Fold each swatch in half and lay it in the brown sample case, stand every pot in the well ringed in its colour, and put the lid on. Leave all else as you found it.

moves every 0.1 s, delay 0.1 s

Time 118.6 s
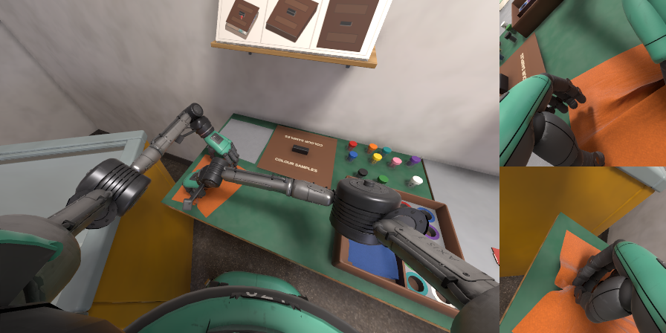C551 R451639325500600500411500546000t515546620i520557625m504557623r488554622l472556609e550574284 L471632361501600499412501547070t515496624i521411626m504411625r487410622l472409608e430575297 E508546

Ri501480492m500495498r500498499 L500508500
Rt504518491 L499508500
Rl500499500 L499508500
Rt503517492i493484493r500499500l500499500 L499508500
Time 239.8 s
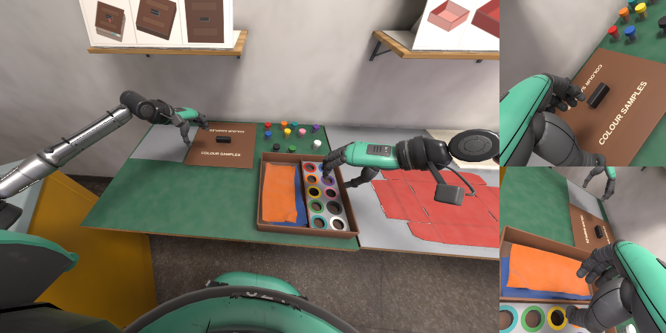C551 R556594312485598508415483549040t515520625i521574625m504575626r488575622l472577609e627537229 L450602369506599509452511413078t515500624i521406625m504407625r487406622l473408608e387562273 E508546

L469514515500484501500t500502500i500498500m500497500r500498500
L469514514499484501500t500506500i500494500m500494500r500494500l499493497
L469514514498485501500t500502500i499497500m500497500r500497500
L468515515497485501500t500506499i500495499m500494500r500494500l499494497
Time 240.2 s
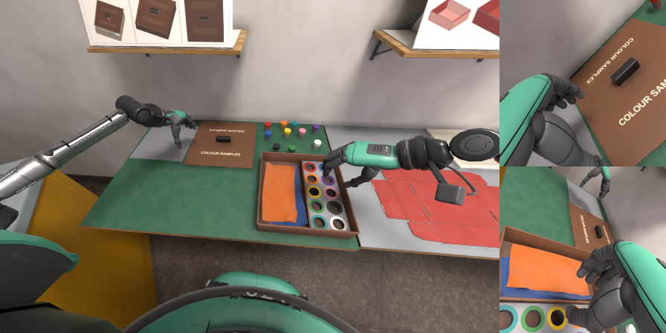C551 R556594312485598508415483549040t515520625i521574625m504575626r488575622l472577609e627537228 L437608375503600508473509404090t515505624i522401625m504401625r487401622l472403606e387562273 E508546

L468515516497485500500t500502500i500498500m500497500r500497500l500497498
L469515516498485500500t500504499i500496499m500495500r500495500l500496498
L471515515498486501500
L474516514498487501500m500498500
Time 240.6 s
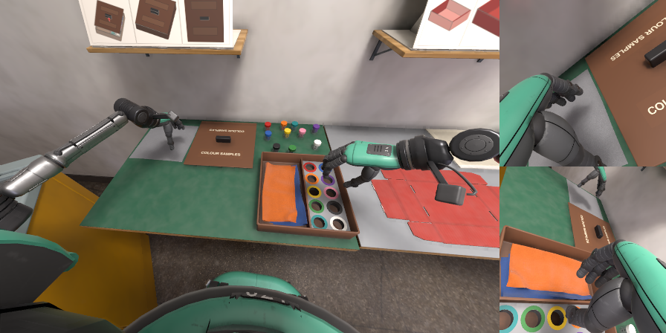C551 R556594312485598508415483549040t515520625i521574625m504575626r488575622l472577609e627537228 L422615382501600504496504400096t515511623i521395625m504395626r487394622l472396603e390565276 E508546

L477516513498487501500
L480517511498487500500
L483518510498488500500
L487518508498489500500
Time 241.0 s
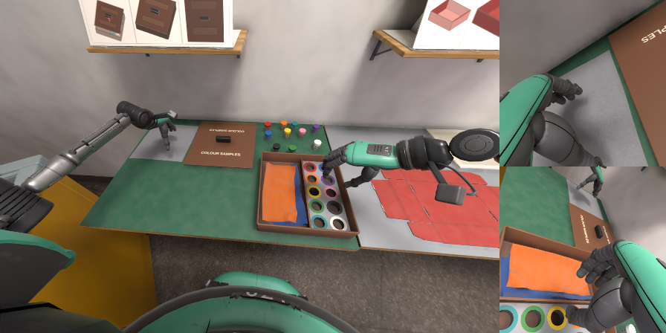C551 R556594312485598508415483549040t515520625i521574625m504575626r488575622l472577609e627537228 L414621387501600501512501401096t515512623i521394624m504394626r487393622l472395602e394567279 E508546

L490518507498490501500
L494519505
L496521503500497501500
L497521502
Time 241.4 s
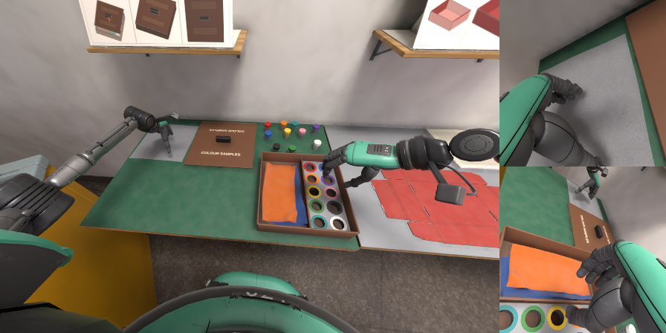C551 R556594312485598508415483549040t515520625i521574625m504575626r488575622l472577609e627537228 L409630390501600498525498403096t515512623i521394624m504394626r487393622l472395602e400571283 E508546

L498521501
L499513501500500500500
hold
hold
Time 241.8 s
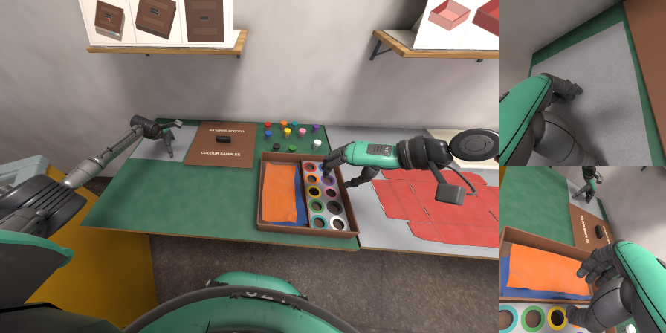C551 R556594312485598508415483549040t515520625i521574625m504575626r488575622l472577609e627537228 L409637391500600498526498403096t515512623i521394624m504394626r487393622l472395602e403572284 E508546

L500500500
hold
L500500500
hold
L500500500501500500500
L500501500
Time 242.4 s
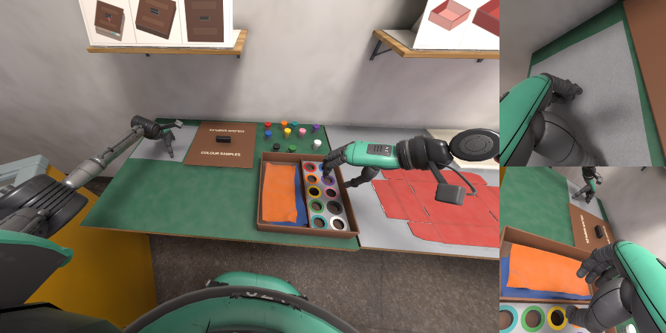C551 R556594312485598508415483549040t515520625i521574625m504575626r488575622l472577609e627537228 L409637391500600498526498403096t515512623i521394624m504394626r487393622l472395602e403572284 E508546

L500502499502500501500
L500502499502500501500
hold
hold
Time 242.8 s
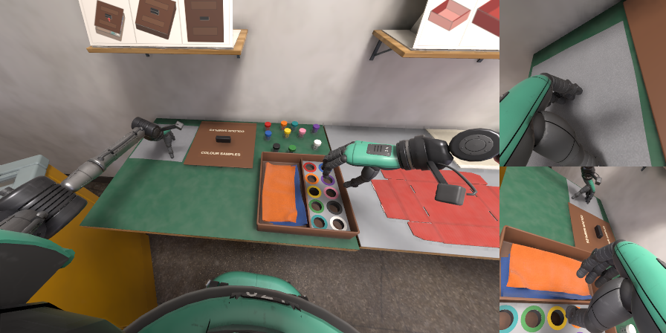C551 R556594312485598508415483549040t515520625i521574625m504575626r488575622l472577609e627537229 L409637391499600501526501404096t515512623i521394624m504393625r487393622l472395602e402573283 E508546

L499501495
L499501490
L498501486e487497489
L498501484
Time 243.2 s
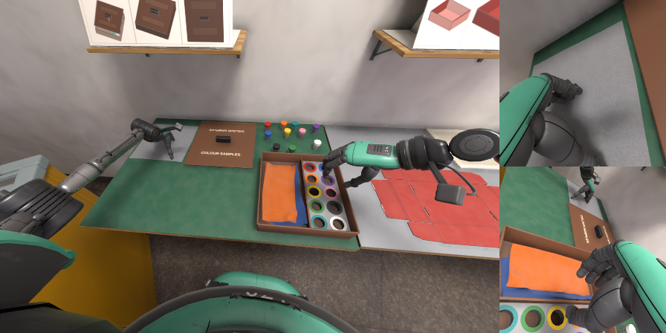C551 R556594312485598508415483549040t515520625i521574625m504575626r488575622l472577609e627537228 L409637389499600501526501404096t515512623i521394624m504392625r487393622l472395602e400573282 E508546

L498500483m500502500
L498500482m500502500
L498500480
L498500479m500503500
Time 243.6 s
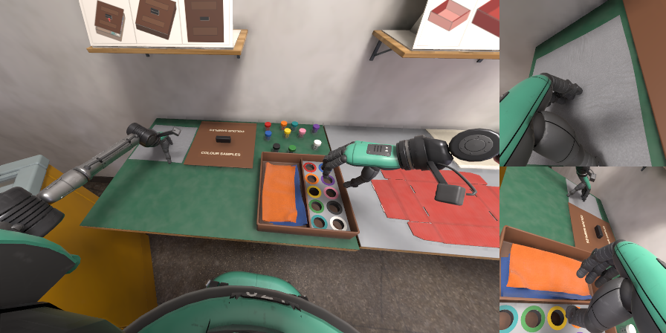C551 R556594312485598508415483549040t515520625i521574625m504575626r488575622l472577609e627537229 L408638382499600501526501404096t515512623i521394624m504392625r487393622l472395602e395572276 E508546

L498499478500501500500
L497499477
L497499476m500500501
L498499475m500499500
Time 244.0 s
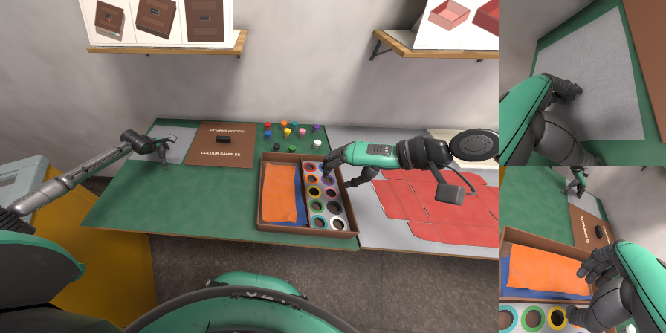C551 R556594312485598508415483549040t515520625i521574625m504575626r488575622l472577609e627537229 L407638373499600502526502403096t515512623i521394624m504395625r487393622l472395602e388569269 E508546

L498499474
L497500473
L497500473
L497499473
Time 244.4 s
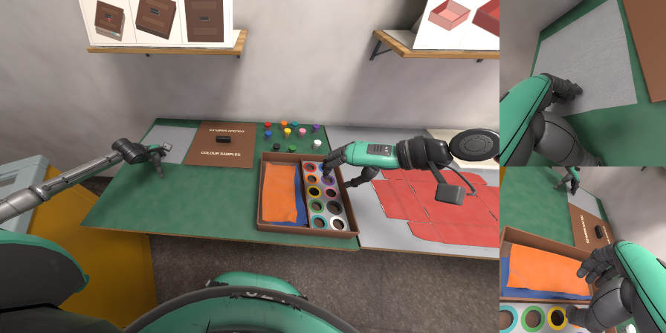C551 R556594312485598508415483549040t515520625i521574625m504575626r488575622l472577609e627537228 L406638362499600502526502403096t515512623i521394624m504394625r487393622l472395602e382564262 E508546

L498499473
L498500473
L498500473
L498499473
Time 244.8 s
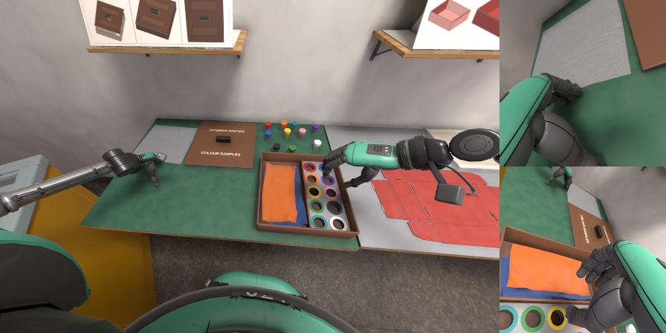C551 R556594312485598508415483549040t515520625i521574625m504575626r488575622l472577609e627537229 L404638351499600502526502404096t515512623i521394624m504394625r487393622l472395602e377555256 E508546

L498499474
L498500474500501499500
L498500475
L498500476
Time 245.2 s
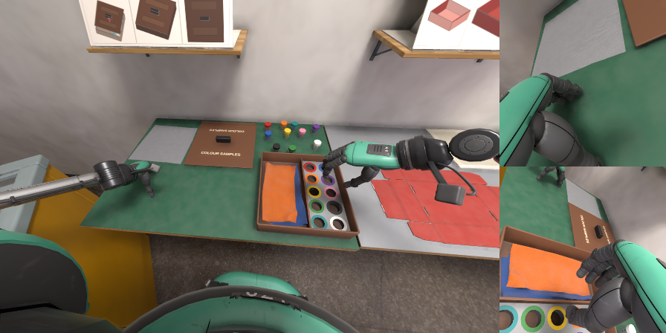C551 R556594312485598508415483549040t515520625i521574625m504575626r488575622l472577609e627537229 L403638340499600502526502403096t515512623i521394624m504394625r487393622l472395602e374543254 E508546

L498500477499500500500
L498500478
L498500479
L498499481
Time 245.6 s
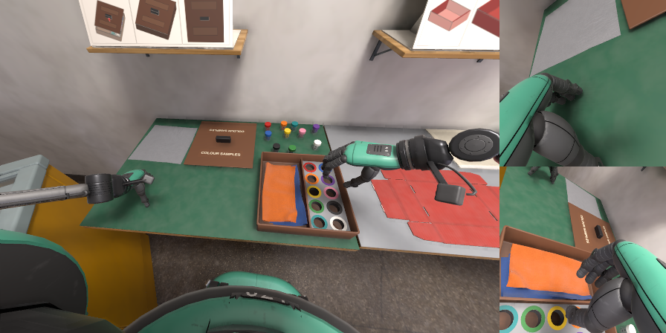C551 R556594312485598508415483549040t515520625i521574625m504575626r488575622l472577609e627537228 L403638331499600502526502403096t515512623i521394624m504394625r487393622l472395602e373533254 E508546

L498499482
L499500483
L499500485
L499500488
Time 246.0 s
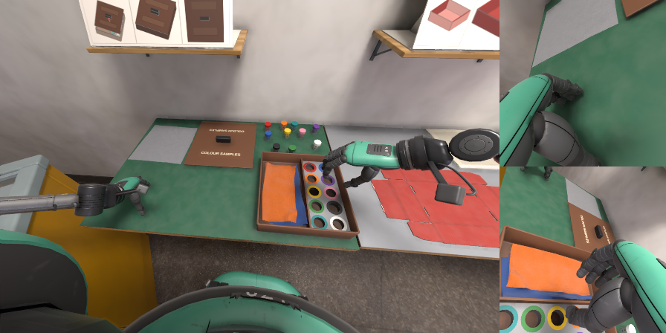C551 R556594312485598508415483549040t515520625i521574625m504575626r488575622l472577609e627537229 L402638323499600502526502403096t515512623i521394624m504394625r487393622l472395602e374525254 E508546

L499499493
L499500497
hold
hold
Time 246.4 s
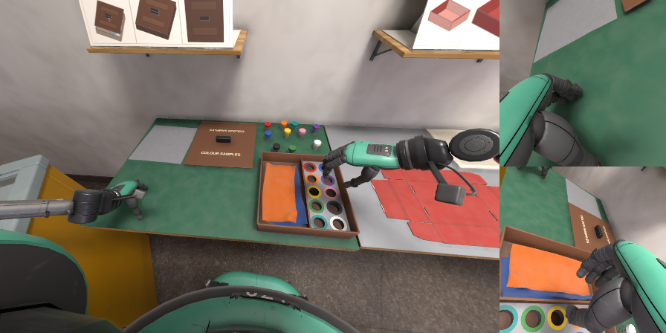C551 R556594312485598508415483549040t515520625i521574625m504575626r488575622l472577609e627537229 L402638320499600502526502403096t515512623i521394624m504394625r487393622l472395602e374524254 E508546

L501494506
L502488512
L503485517
L503486519
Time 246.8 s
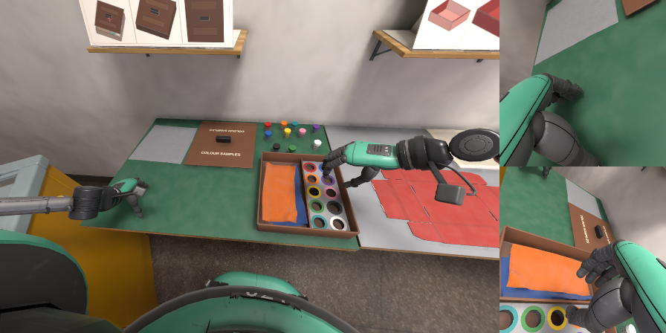C551 R556594312485598508415483549040t515520625i521574625m504575626r488575622l472577609e628537229 L402636322499600502526502403096t515512623i521394624m504394625r487393622l472395602e374523254 E508546

L502490523
L502495526
L503499529
L503499532
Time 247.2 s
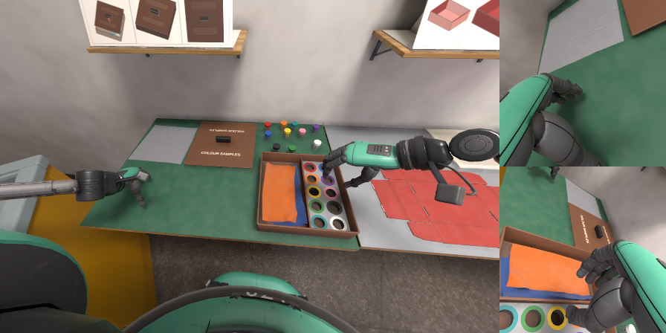C551 R556594312485598508415483549040t515520625i521574625m504575626r488575622l472577609e627537229 L403632331499600501526501403096t515512623i521394624m504394625r487393622l472395602e374526255 E508546

L503499535
L502499537
L502499538501499501500
L503499539e514548510
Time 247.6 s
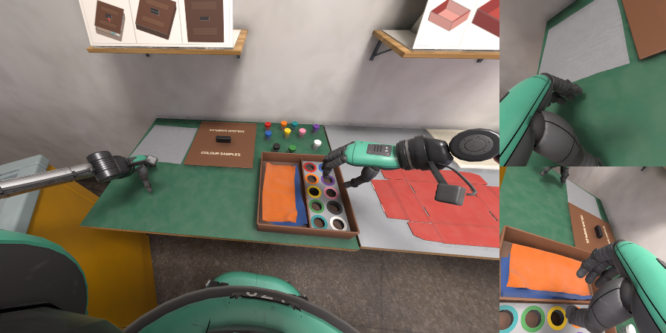C551 R556594312485598508415483549040t515520625i521574625m504575626r488575622l472577609e627537229 L404631345500600501526501403096t515512623i521394624m504394625r487393622l472395602e374544254 E508546

R500500500 L503499540
L503500541
L503501539
L504500538
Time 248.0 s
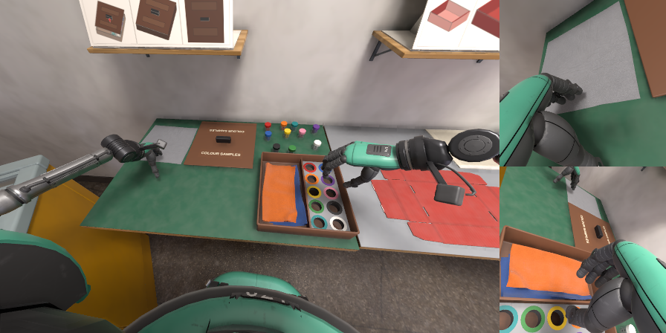C551 R556594312485598508415483549040t515520625i521574625m504575626r488575622l472577609e627537229 L406631364500600501526501403096t515512623i521394624m504394625r487393622l472395602e383566262 E508546

L504500536
L503501535
L502502534
L502505533
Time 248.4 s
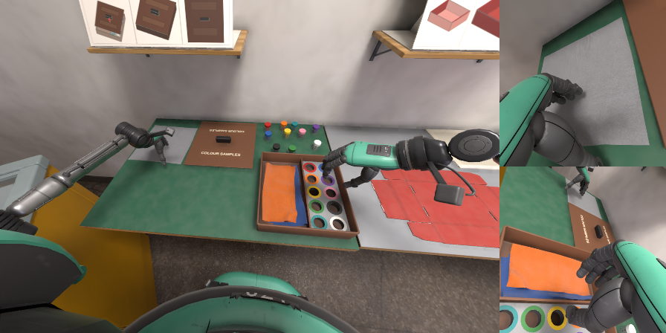C551 R556594312485598508415483549040t515520625i521574625m504575626r488575622l472577609e627537229 L408631377500600501526501403096t515512623i521394624m504394625r487393622l472395602e391571271 E508546

L502508526
L501510519
L500514510
L500516504500499500500
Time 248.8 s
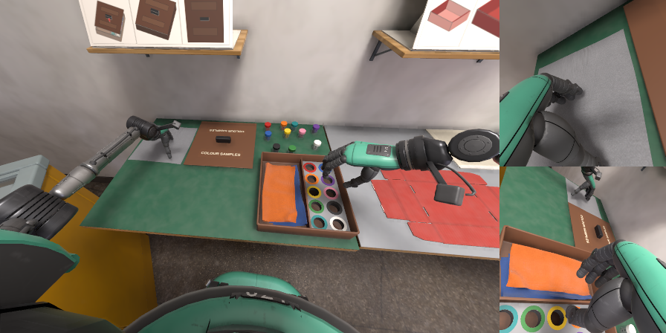C551 R556594312485598508415483549040t515520625i521574625m504575626r488575622l472577609e627537228 L409634388499600501525501403096t515512623i521394624m504394625r487393622l472395602e400574280 E508546

L499511501
L499504500
L499503496500500500500
L499503494m500498501
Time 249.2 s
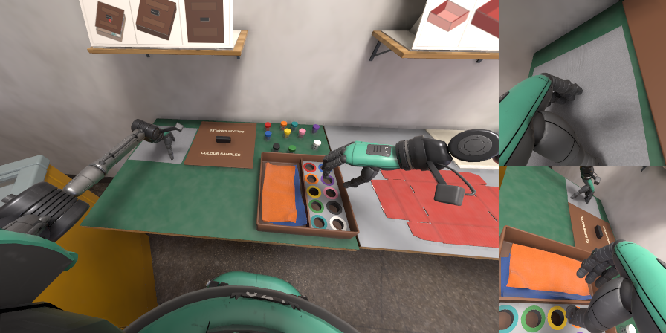C551 R556594313485598508415483549040t515520625i521574625m504575626r488575622l472577609e627537229 L409638390499600502526502403096t515513623i521394624m504395625r487393622l472395602e402575282 E508546

L498503491t501500500
L498503488
L498504485t500503499m500501500
L498503485t499505499
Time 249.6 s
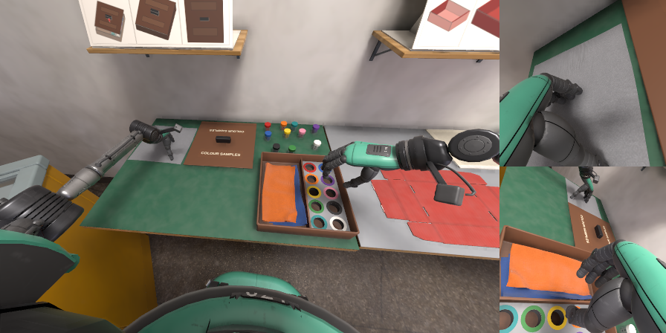C551 R556594312485598508415483549040t515520625i521574625m504575626r488575622l472577609e627537229 L408638387500600501526501403096t516509624i521394624m504392626r487393622l472395602e400575279 E508546

L497504485t498506498
L497504485t498507498
L498503486t498505498
L498503486t497506498e489496490
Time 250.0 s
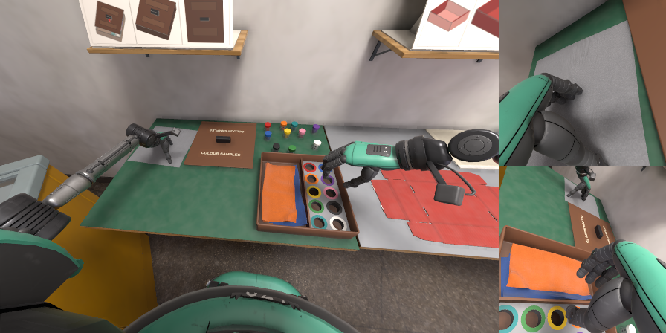C551 R556594312485598508415483549040t515520625i521574625m504575626r488575622l472577609e627537229 L408638382500600501526501404096t517510624i521394624m504393625r487393622l472395602e396575274 E508546

L498503488
L498503490m499502500
L499502494t500498500
Lt501497501m499505501
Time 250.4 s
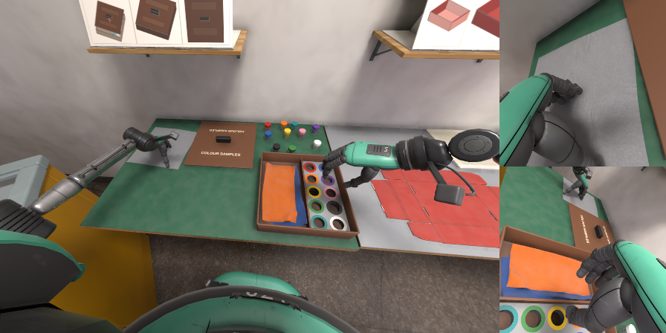C551 R556594312485598508415483549040t515520625i521574625m504575626r488575622l472577609e627537229 L407638378499600502526502403096t514516622i521394624m505390625r487393622l472395602e393574272 E508546

hold
Lt501497501m499505501
L499501498
L498496500499499500500t501496501m499505501
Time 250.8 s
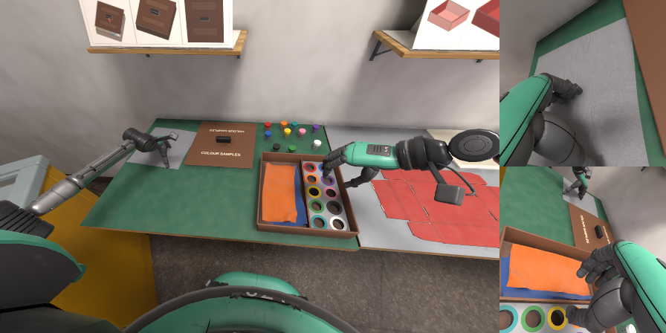C551 R556594312485598508415483549040t515520625i521574625m504575626r488575622l472577609e627537229 L407638378499600502526502403096t515514622i521394624m504392625r487393622l472395602e393574271 E508546

L496492502499498500500m500505501
L493490505500497500500t500499501m500502501
L490492507t500501500m501498500
L485496511500499500500
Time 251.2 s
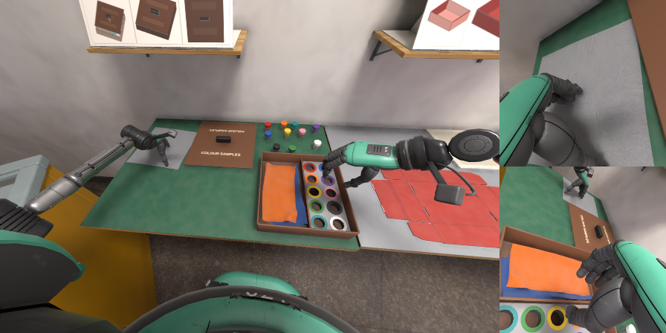C551 R556594312485598508415483549040t515520625i521574625m504575626r488575622l472577609e627537228 L406636378499600501528501404096t516511623i521394624m503397626r487393622l472395602e393573272 E508546

L482498514
L480499515
L481500514500499500500
L484502512
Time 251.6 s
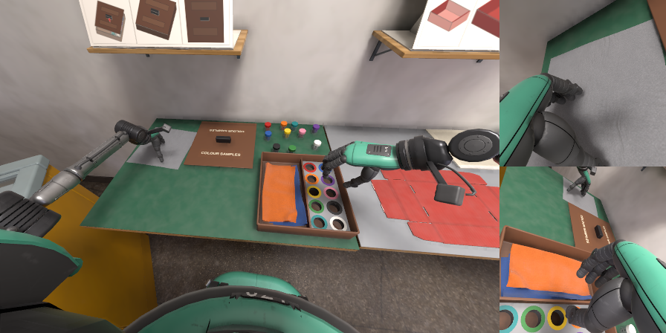C551 R556594312485598508415483549040t515520625i521574625m504575626r488575622l472577609e627537229 L399635384500600501529501404096t516512623i521394624m504394626r487393622l472395602e395572276 E508546

L489504509
L493508506
L495511504
L497509502
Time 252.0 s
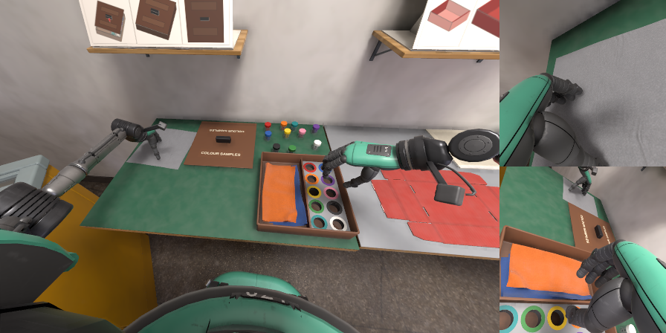C551 R556594312485598508415483549040t515520625i521574625m504575626r488575622l472577609e627537229 L394636388500600501530501404096t516512623i521394624m504394626r487393622l472395602e398572280 E508546

L498504499
L499504494m499497500
L498503490m499497500
L498503486t499501500m499498500
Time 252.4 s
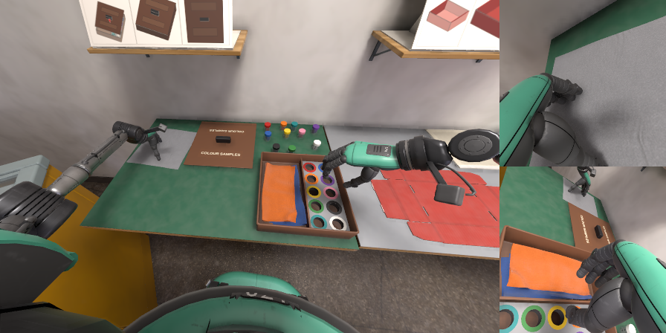C551 R556594312485598508415483549040t515520625i521574625m504575626r488575622l472577609e627537229 L393638388499600502529502404096t516512623i521394624m505394625r487393622l472395602e399573280 E508546

L498503483
L498503480t497504499m500501500
L498503479t497505498
L498503478500501500500t497505498
